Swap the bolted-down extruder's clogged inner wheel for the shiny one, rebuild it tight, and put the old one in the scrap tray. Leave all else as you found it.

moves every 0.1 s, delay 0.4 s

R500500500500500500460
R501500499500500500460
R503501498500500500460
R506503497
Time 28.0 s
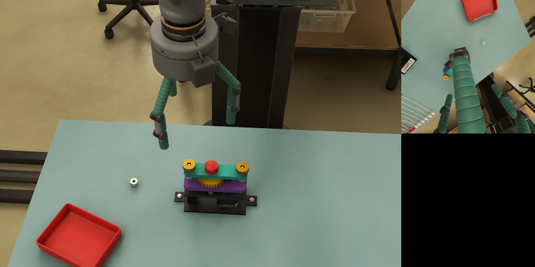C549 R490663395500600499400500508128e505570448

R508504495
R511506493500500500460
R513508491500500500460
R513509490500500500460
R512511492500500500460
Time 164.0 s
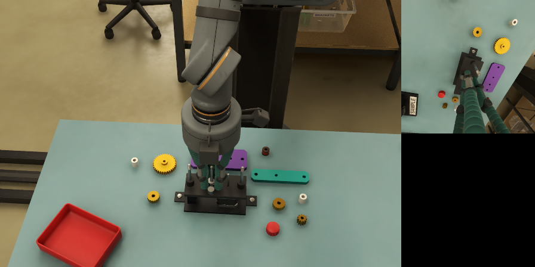C549 R499700388500600500418500557017e510585429

R500488500
R500480500
R500475500
R500473500
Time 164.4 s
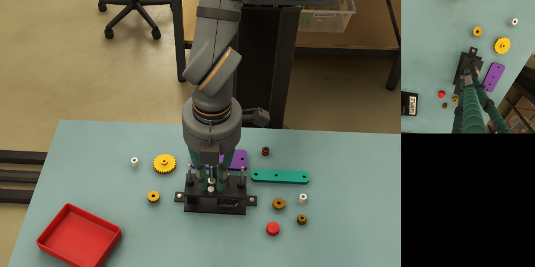C549 R499700389500600500418500557024e510584429

R500473500501498500500
R500473501501492500500
R501474503500485500540
R502478513500481500540
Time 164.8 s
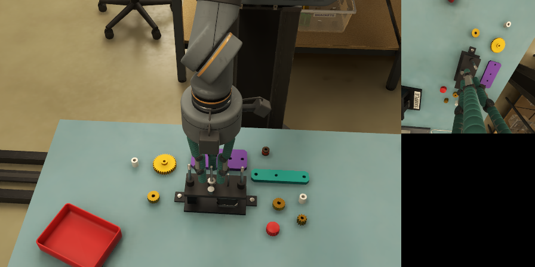C549 R499690389500600499418500557024e511579434

R503484524501481499540
R504494529501481499540
R505503531501481500540
R505511530500481500537
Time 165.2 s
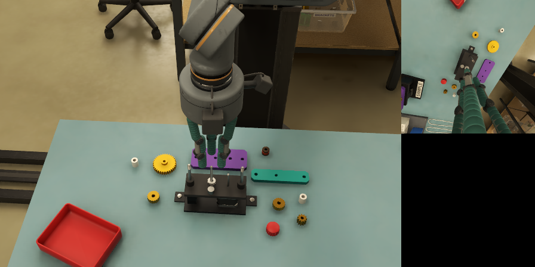C549 R500679390499600499410500544029e512573440

R505517528500481500500
R503522525501481500500
R503525521501481500500
R503528516501481499500
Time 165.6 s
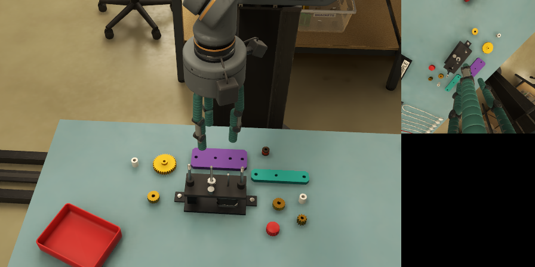C549 R502677402500600499401500516062e512568449

R502530513501481499500
R501531509500481500500
R501530506500483500500
R501524503500488500500
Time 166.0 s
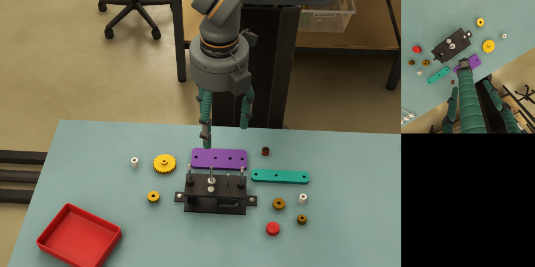C549 R503687412500600499401500487086e511568448

R500517501500494500500
R500508501500498500500
hold
hold
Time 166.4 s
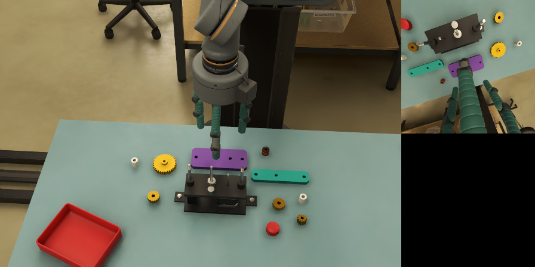C549 R504701416500600500408500461086e509574440

hold
hold
R500507500500499500500
R500514500
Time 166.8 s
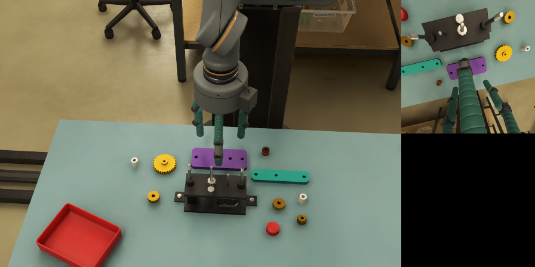C549 R504704416500600500409500458086e508576438

R500519499
R500519499
R500513500
R500507500499501500500
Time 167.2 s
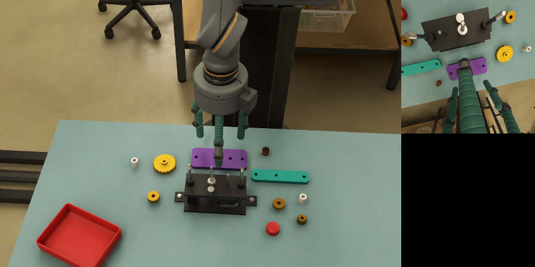C549 R504707416500600500410500457086e508578436

R500503500
R500501501500500500483
hold
R500500500
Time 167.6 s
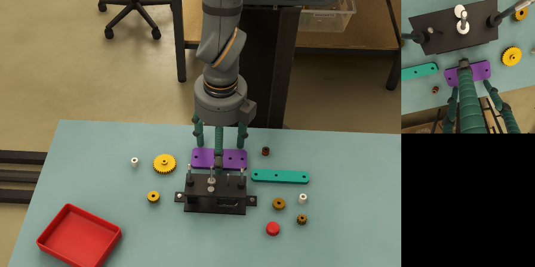C549 R504713416500600500410500457086e507582432

hold
hold
hold
R500500500500500500493
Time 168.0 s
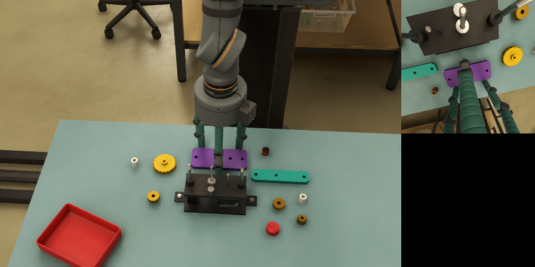C549 R504713416500600500410500457074e507583432

R500500500500500500504
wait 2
R500494500
R500486500
R500473500
R500461498
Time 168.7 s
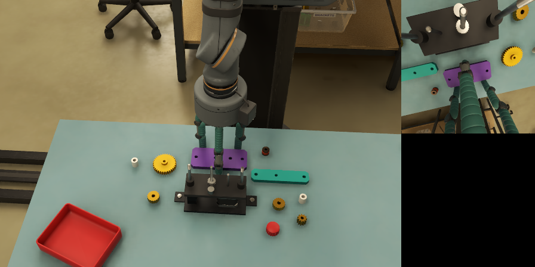C549 R504713416500600500410500457073e507583432

R499453494
R499450488
R498453479
R498459470
